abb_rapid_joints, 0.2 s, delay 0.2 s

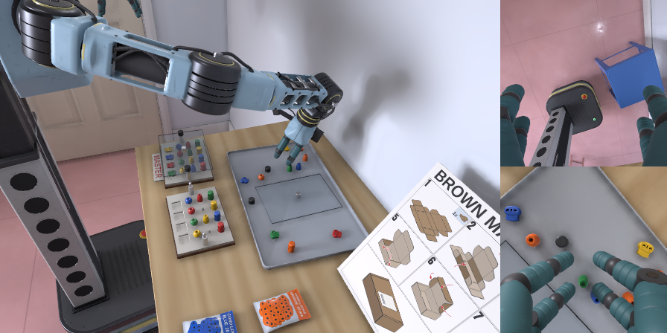R joints 73 39 -94 52 107 -79 -30, 529 -288 57, -21 27 -94, 78 62 1, 18, tips 19 -17 131, 19 17 131, -19 17 131, -19 -17 131. L joints 109 117 -97 125 -92 103 -14, 276 478 247, 0 0 -100, 93 -38 0, 112, tips 19 66 131, 19 -66 131, -19 -66 131, -19 66 131. Torso joints 729. Base. Camera 99 -921 660, 34 68 -65, 90 -45 1
T_ROB_R: MoveAbsJ [72.9,39.3,-94.0,52.2,106.9,-79.1,-30.0], vmax, fine, tool0;
T_ROB_R: g_MoveTo 17.6;
T_ROB_R: Set_thumb [18.6,-16.9,131.1];
T_ROB_R: Set_index [18.6,16.9,131.4];
T_ROB_R: Set_middle [-18.6,16.8,131.0];
T_ROB_R: Set_ring [-18.6,-16.6,131.4];
T_ROB_L: MoveAbsJ [108.7,117.1,-97.2,125.2,-91.6,102.6,-13.9], vmax, fine, tool0;
T_ROB_L: g_MoveTo 111.7;
T_ROB_L: Set_thumb [18.5,66.1,131.0];
T_ROB_L: Set_index [18.6,-66.1,131.1];
T_ROB_L: Set_middle [-18.6,-66.1,131.1];
T_ROB_L: Set_ring [-18.6,66.1,131.0];
Set_torso [729.2];
Set_base [0.0,0.0,0.0];

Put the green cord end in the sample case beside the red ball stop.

T_ROB_R: MoveAbsJ [69.7,36.2,-93.4,46.4,106.8,-77.2,-32.7], vmax, fine, tool0;
T_ROB_R: g_MoveTo 19.3;
T_ROB_R: Set_thumb [18.6,-17.7,131.1];
T_ROB_R: Set_index [18.6,17.8,131.4];
T_ROB_R: Set_middle [-18.6,18.5,131.0];
T_ROB_R: Set_ring [-18.6,-18.4,131.4];
Set_base [-0.2,-0.1,0.0];
